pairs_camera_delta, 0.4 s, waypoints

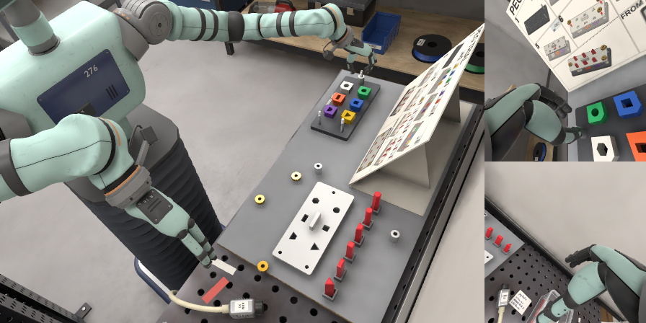R -85 120 568, 17 61 77, 75 43 -51, 81, tips 13 -10 103, 18 89 104, 3 89 105. L 356 -276 1118, 19 56 81, -98 4 20, 26, tips 13 -20 105, 18 -58 105, 3 -59 105. Base. Camera 866, -18 -61 -78

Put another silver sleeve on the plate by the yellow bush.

R: position x=+0 y=+0 z=+0 | L: position x=-47 y=+71 z=-49 rotation rx=-0.7 ry=+0.7 rz=+1.7 grip=+1 thumb thumb_x=+0 thumb_y=+2 thumb_z=+0 index index_x=+0 index_y=-2 index_z=+0 middle middle_x=+0 middle_y=-2 middle_z=+0 | base forward=+0 left=+0 turn_left=+0.0
